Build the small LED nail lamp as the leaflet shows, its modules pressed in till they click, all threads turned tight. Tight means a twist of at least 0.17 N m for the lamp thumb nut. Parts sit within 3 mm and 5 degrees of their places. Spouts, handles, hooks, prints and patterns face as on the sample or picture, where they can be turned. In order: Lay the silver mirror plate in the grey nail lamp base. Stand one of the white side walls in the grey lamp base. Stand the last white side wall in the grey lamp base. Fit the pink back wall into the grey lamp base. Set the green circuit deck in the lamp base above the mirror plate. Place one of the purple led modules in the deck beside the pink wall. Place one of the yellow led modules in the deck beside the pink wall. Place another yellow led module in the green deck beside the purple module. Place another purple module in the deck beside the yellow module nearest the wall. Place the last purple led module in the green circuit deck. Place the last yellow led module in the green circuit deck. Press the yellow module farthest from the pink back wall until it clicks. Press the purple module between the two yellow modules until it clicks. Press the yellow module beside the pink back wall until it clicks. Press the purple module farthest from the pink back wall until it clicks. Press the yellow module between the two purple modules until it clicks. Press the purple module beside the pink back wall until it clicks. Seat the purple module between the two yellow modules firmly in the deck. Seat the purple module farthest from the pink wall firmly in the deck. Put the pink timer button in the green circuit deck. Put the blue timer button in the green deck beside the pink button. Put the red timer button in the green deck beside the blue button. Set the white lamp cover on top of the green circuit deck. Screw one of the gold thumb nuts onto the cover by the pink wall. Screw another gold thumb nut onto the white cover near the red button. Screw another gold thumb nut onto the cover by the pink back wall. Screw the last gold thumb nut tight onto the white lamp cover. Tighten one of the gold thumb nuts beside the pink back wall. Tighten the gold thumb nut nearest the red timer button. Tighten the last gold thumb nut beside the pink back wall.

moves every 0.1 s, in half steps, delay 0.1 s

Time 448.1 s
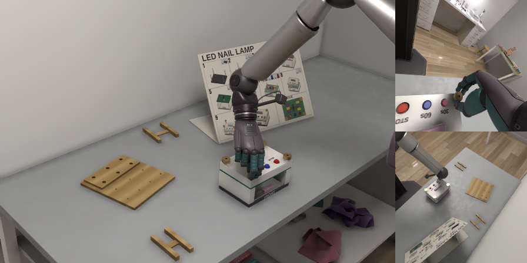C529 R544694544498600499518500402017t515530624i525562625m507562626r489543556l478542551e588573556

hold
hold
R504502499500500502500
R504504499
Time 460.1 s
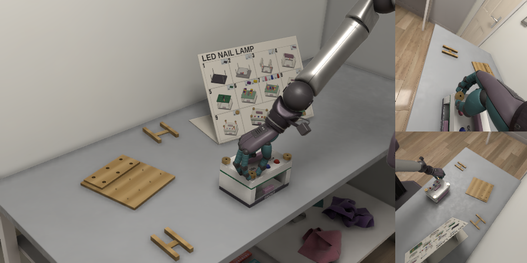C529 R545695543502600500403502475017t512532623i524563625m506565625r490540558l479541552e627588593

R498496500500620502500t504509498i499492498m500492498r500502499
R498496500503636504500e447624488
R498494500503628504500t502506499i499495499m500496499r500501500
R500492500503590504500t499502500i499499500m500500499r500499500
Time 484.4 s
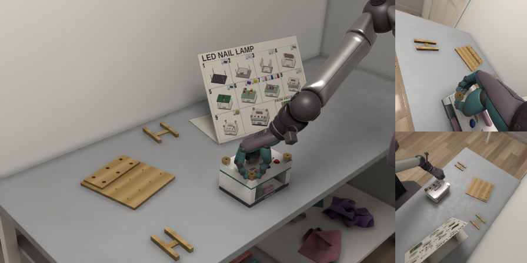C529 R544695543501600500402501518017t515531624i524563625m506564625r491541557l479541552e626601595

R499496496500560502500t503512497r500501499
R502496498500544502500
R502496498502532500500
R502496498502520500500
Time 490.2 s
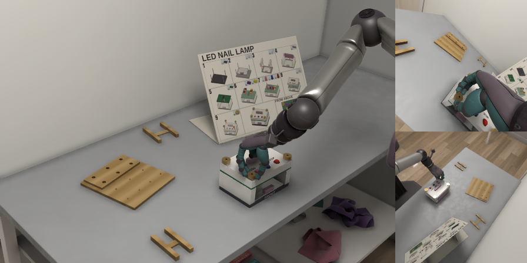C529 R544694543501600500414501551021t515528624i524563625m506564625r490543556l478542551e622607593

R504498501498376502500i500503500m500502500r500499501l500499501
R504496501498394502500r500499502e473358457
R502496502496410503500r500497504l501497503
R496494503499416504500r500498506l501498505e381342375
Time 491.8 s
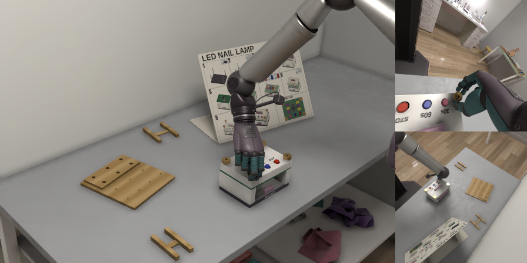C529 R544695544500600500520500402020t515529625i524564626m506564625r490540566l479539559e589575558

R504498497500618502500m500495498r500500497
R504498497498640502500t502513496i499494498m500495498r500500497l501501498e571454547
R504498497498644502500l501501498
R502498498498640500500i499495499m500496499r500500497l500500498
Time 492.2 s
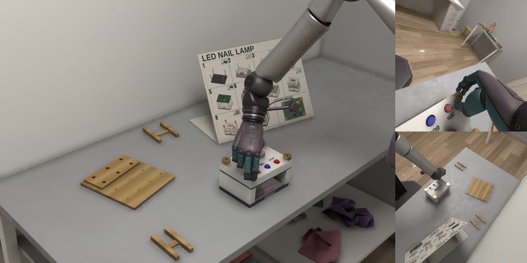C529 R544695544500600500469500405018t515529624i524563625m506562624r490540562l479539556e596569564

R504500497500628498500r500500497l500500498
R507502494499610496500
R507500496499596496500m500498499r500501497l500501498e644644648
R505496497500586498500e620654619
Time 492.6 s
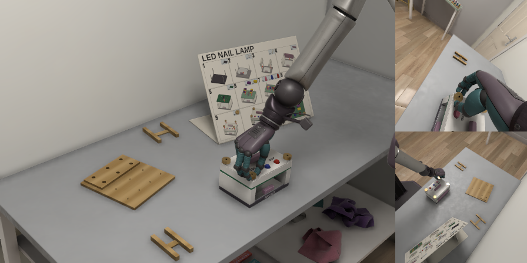C529 R544695544500600500414500450017t514529624i523561625m506561624r490540559l479540554e612571578

R500494498500596502500e582656581
R498494498501612504500t505512497m500493498r499501499l500501499
R496494499501618504500e496632519
R496494499501610504500
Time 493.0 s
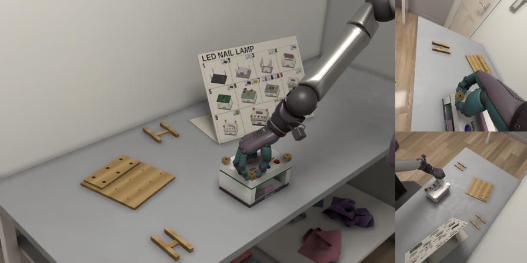C529 R544696543502600500400502491017t513531623i524563625m506564625r490541557l479541552e627594594

R498496498501590504500t504512497i499494498r500501499e452578485
R497496496502570502500
R499496496502554502500
R499496496500540502500
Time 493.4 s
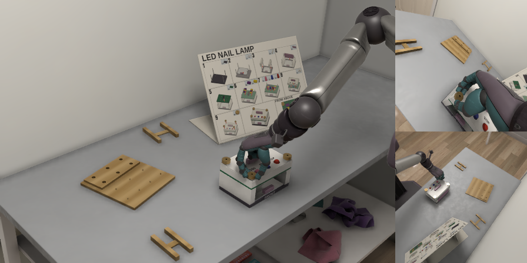C529 R544695544501600499412501547017t514530624i524562625m506563625r490542556l478542551e622608594

R500496498500528502500
hold
hold
hold
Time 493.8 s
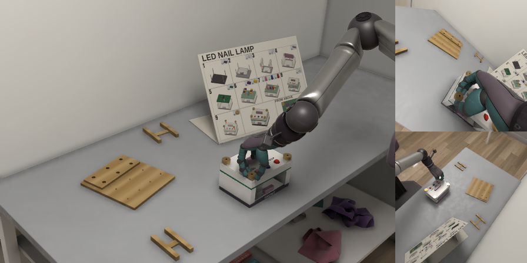C529 R544695544500600500425500566017t515530624i524563625m506563625r490542556l478542551e618610592

hold
hold
hold
hold
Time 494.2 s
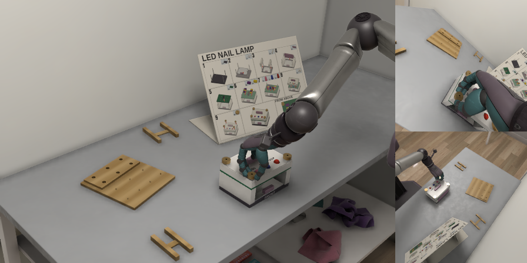C529 R544695544500600500425500566017t515530624i524563625m506563625r490542556l478542551e617610592

hold
hold
hold
hold
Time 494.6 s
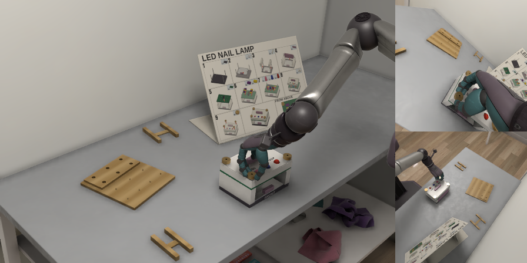C529 R544695544500600500425500567017t515530624i524563625m506563625r490542556l478542551e617610592

hold
hold
hold
hold
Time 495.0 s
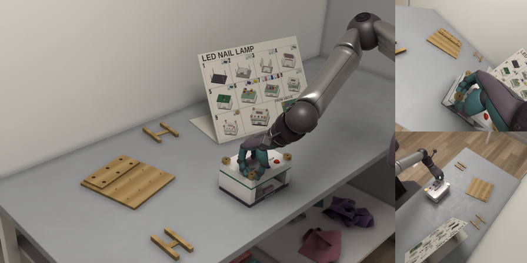C529 R544695544500600500425500567017t515530624i524563625m506563625r490542556l478542551e617610592

R500492498t502506499i500498499m500497499e505504503
R500490498500492500500t500499500i500501500m500501500
R500490500500454500500t500498500i500502500m500502500
R500492500500410500500t500497500i500503500m500503500e566444525
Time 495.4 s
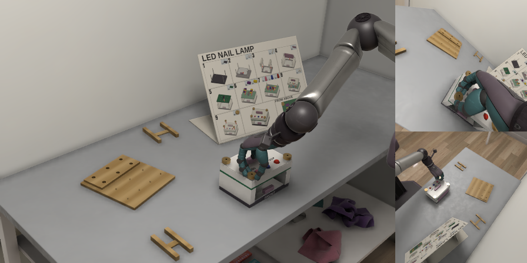C529 R544695544500600500425500566019t515529624i524563625m506563625r490542556l478542551e618611592

R504496501500378500500i500503500e578418525
R506498501500366500500
R506498501498378502500
R504496501498396502500i500501500m500501500r500500503l500499502e476366460
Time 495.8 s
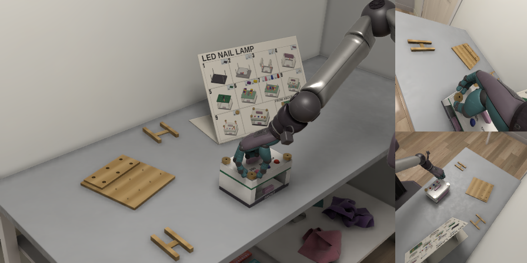C529 R544695543502600500401502516024t515527624i524566625m506566625r490542556l478542551e627600595

R502496500496410503500m500501500
R496494503499418504500r500500503e384344379
R493492504499408504500l500500502e364366352
R493488504499394504500r500499501e371414359
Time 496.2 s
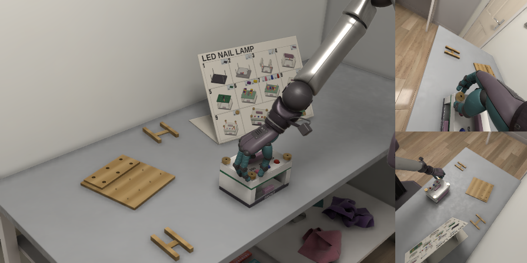C529 R545695543502600500406502467026t515527624i524567625m506568625r490542559l478541553e618576585

R500490502498376500500r500498503e389466386
R507492503499362496500l501500502e405508415
R511496502501354496500r500500502e414536438
R511500502501350496500m500499500r500500504l501498504e420552447
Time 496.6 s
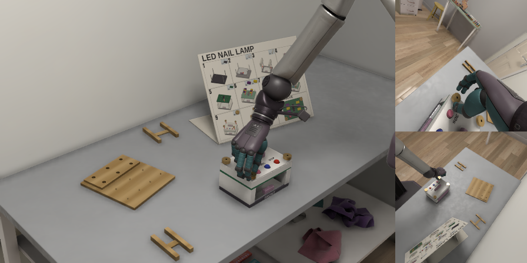C529 R543694543498600500448499415028t515525624i524567625m506568625r490540562l478541555e600567566

R509504502501378496500t501500500i500496500m500495500r500500504
R507508503501424496500t500499500l500499503
R506510501i500496500m500495500
Rt500503500i500501500m500499500
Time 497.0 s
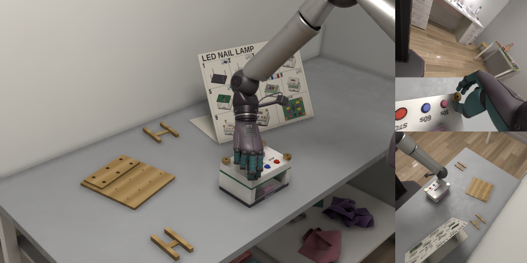C529 R543694544500600500515500401023t515526624i524564625m506564625r490540566l479539559e589573559

R504504499500526500500t500508499i499498500m500498499r500500499l500500499
R504500499500572500500t501512497i499496499m500496498r500500497l501500497
R506498499500614500500t501511497
R505498497500638500500t501508498i500497499r500500497l501501497e570452545
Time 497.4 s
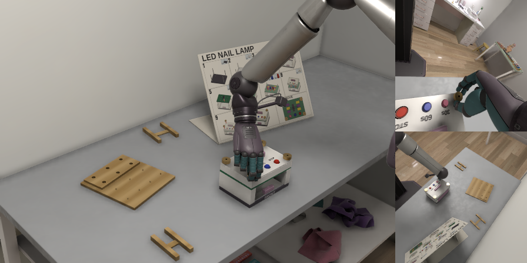C529 R544695544500600500507500400019t515529624i523563625m506562625r490540565l478539559e590573560

R504498497498644502500t502509498r500500497l501501497
R502498498498642502500t503511497i499497498m500496498
R505500497500632500500t504512497i499497499r500500497l500500498
R509500494499612496500m500498499r500500497l500500498
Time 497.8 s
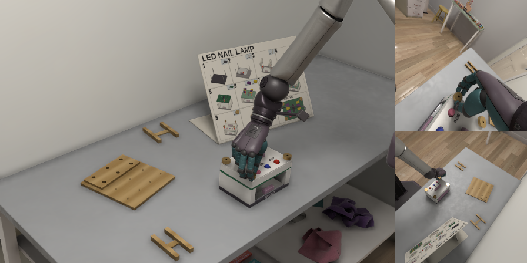C529 R543695544499600500436499423018t513528624i524562625m506560624r490540561l479540555e602567569

R509498494499596496500t504513497l500500498
R507496496500586498500r500501497l500501498e622652620
R504494497500594500500t507511497e586658585
R500494498500612502500t508510498m499493498l500501499
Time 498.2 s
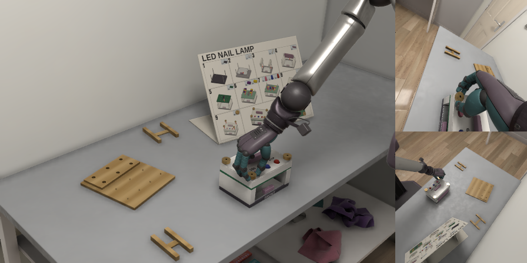C529 R544696543501600500405501470018t511530623i523562625m506564624r490540558l479540552e622582589

R497494496501620504500t507509498i499495499r500501499l500501499e498636521
R497494496501612504500
R497494496501592504500
R499496496500572502500m500494498r499501499e452550483
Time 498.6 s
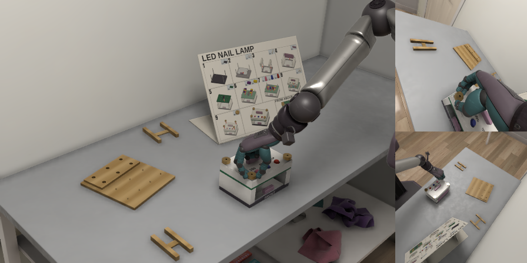C529 R544696544501600500403501523018t513530624i523563625m506563624r490542557l478541551e626603595

R500496498500556502500
R500496500502542502500
R502496500502530502500t504512497i500495499m500492498r500501500
hold
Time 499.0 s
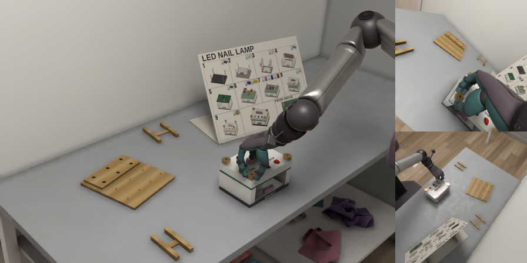C529 R544695543500600499419501559018t515530624i523562625m506563625r490542556l478542551e619610593

R502498498500508500500
hold
hold
R502498500
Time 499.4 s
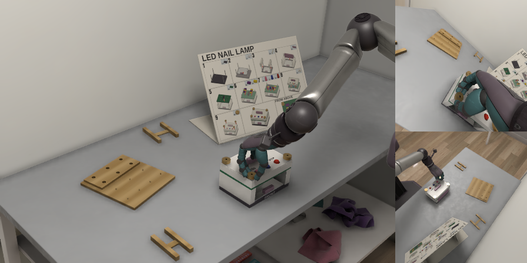C529 R544695543500600500425500566017t514530624i524561625m506563626r490543556l478542551e617611592

Rt504510498i499497499m500493498
R504494501t501504499i500499499m500497499
R505490503500496500500t500499500i500501500m500501500e509500502
R505490503500462500500t500497500i500503500m500503500e540480518
R505492503500422500500t500496500i500504500m500504500e564456524
R505496503500388500500e577426525
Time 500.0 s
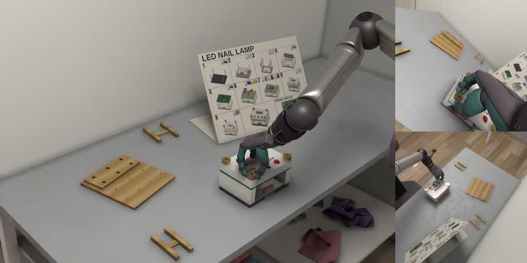C529 R544694543500600500419500558022t514527624i524563625m506565626r490543556l478542551e619610592

R505498503500374500500t501506500i500496500m500494499r500497510l501497509
R502502502498402502500t501506500i500496500m500493499
R502506502498442502500
Rt500503499m500499499
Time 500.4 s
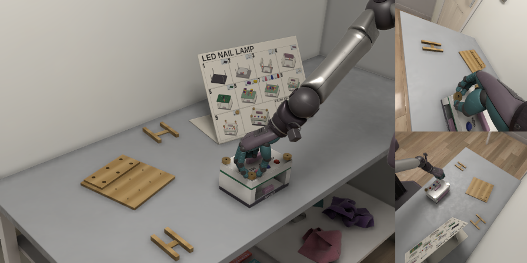C529 R544694544501600500400501507019t515529624i524563625m506563626r490540563l479539557e628597595

Rt501513496i498494498m500495498r500500499l500501499
R502504498500512502500t501523492i498490497m500491496r500500497l501500497e506526507
R501502496500532500500t502526491i498488496m500489496
R501502494500554500500t501525491i498487496r500500497l501500497e493570506
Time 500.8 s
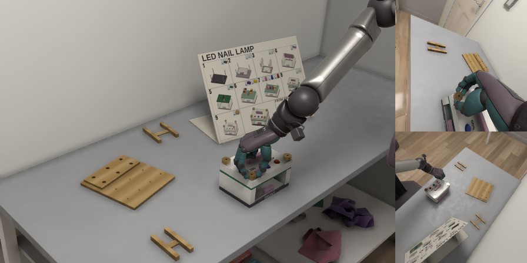C529 R544695544500600500400500500016t515531624i524563625m506561625r490540564l479539558e629595595

R498502492500568500500m499489495r500500497
R498502492500578500500i498489496l500500497
R499502494500582500500t506525491r500500497l500500498
R499502496500578500500e442558477
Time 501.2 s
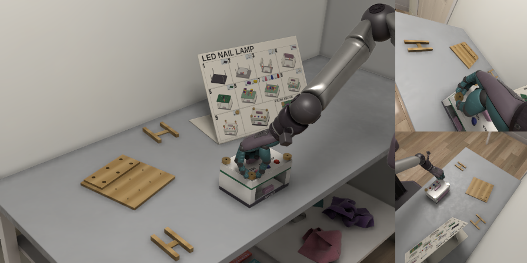C529 R544695543500600500404500530015t510531624i524560625m506562625r490540561l479539555e627605595

R500500498500568502500t511525491i498492497m500487494r500501497l500501498
R500500498502548500500
Rt513525491r500501498l500501498
hold
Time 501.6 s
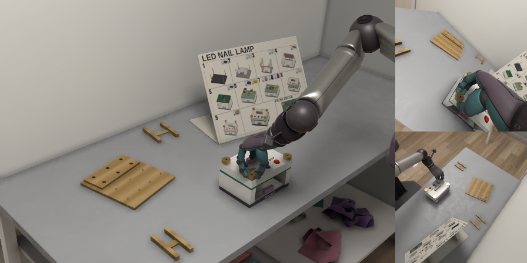C529 R544695543500600500423500564015t508531623i524559624m506563625r490541558l479540553e619612592

Rt514525491r500501499l500501499
hold
Rt515525490l500501499
Rt508514496i499495498m500492497
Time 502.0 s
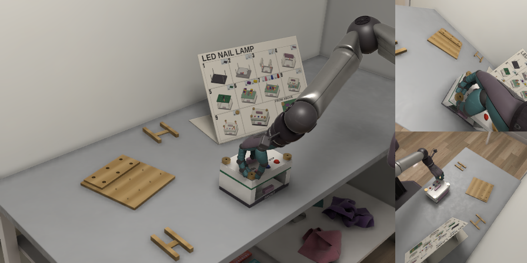C529 R544695543501600500425500566015t509531624i524559624m506563625r490542557l478541551e618613592

R499496496t500501500i500499500m500499500l500499500
R499492496t499498500i500502500m500502500
Rt499496500i500504500m500504500
R502492498i500504500m500504500
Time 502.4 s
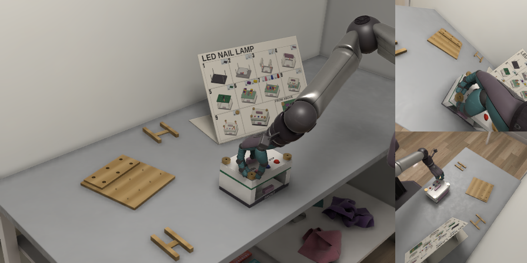C529 R543695543501600500425500566019t508529624i524561624m506565625r490542557l478540551e618613592

hold
Rt502498500i500502500m500501500r500499502l501500502
Rt504499501i500503501r500500504l501498503
Rt505499501r500499503l501499505
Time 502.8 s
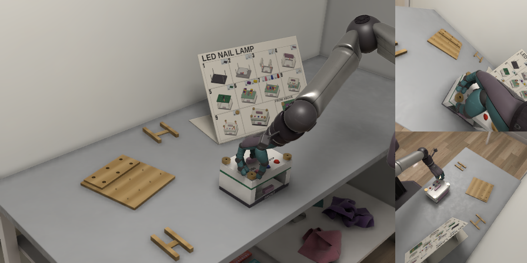C529 R543694543501600500425500567025t508526624i524564624m506568625r490541557l478540552e617612592

Rt504500501r500499506
R502498502500496502500t503500500i499501500l500500502
R505498505498462502500r500500504l500500502e540484516
R508498509498420502500r500500502e580458533
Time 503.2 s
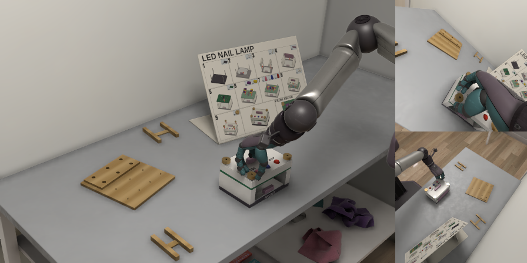C529 R543694543500600500424500566027t514525625i524567625m506568625r491540564l479539556e617612592

R510500510500386500500t501500500i500501500r500500502l500500502e590426533
R509500506500374502500t501505500i500496500m500495500l500500502e569402517
R507502503500402502500e540416506
R502504502498440502500t500505500i500495500m500495500
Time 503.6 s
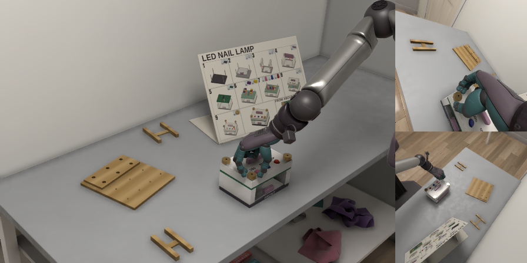C529 R544694544501600500402501522026t515526624i524567625m506567625r491540566l478539559e628603596

R502506500498474502500t500505500i501500500m500495500
Rt500503499i500498499m500499499
R502502498500514500500t501513496i499493498m500495498r500501498l501500498
R501502496500534500500t502522492i498488497m499491496r500500497e501550506
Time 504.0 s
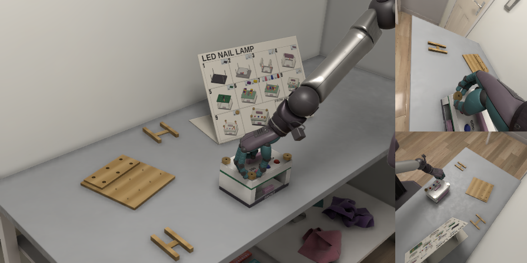C529 R544695544500600500400500496019t515530625i524565625m506563625r491540566l478539559e630597596

R500500492500554500500t502525490i498487496m499489495l501501497
R500500492500568500500t504525491m499489495r499500497
R498500492500578500500i498488496r499500497l501500498
R496500493500582502500t508524491r500500497l500500498e448566484
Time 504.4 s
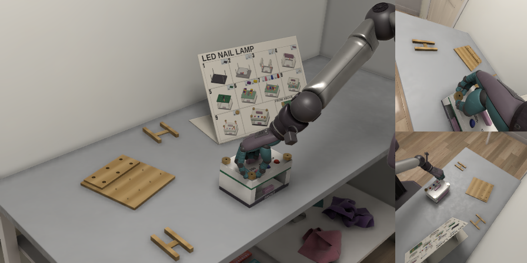C529 R544695544500600500403500525015t511532624i524562625m505562624r490540563l479540556e630605596

R497498495500576502500t510524491r500500497l500500498e447560480
R499498494500566502500
R499498496500546500500t515524491m500488495r500501497l500501498
hold
